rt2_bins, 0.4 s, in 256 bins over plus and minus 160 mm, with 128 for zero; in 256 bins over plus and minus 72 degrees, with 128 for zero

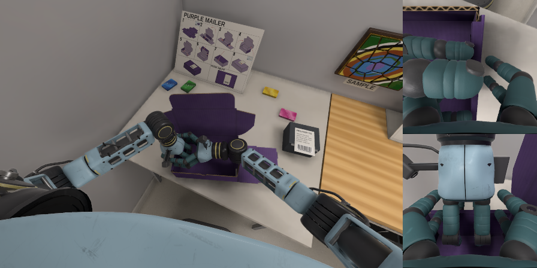R 379 169 917, -10 97 -21, 99 11 0, 83, tips 19 -50 131, 19 50 131, -19 51 131, -19 -50 131. L 375 168 862, 2 -17 -99, -10 98 -17, 43, tips 19 31 131, 19 -29 131, -19 -29 131, -19 31 131. Base. Head 13 59. Camera 114 15 1516, 50 12 -85, 23 -97 0

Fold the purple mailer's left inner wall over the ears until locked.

0 130 131 138 131 127 129 62 128 128 128 128 128 128 128 127 128 128 128 128 129 128 128 128 128 128 154 128 128 128 128 128 128 128 128 128 128 128 128 128 128 128 128 128
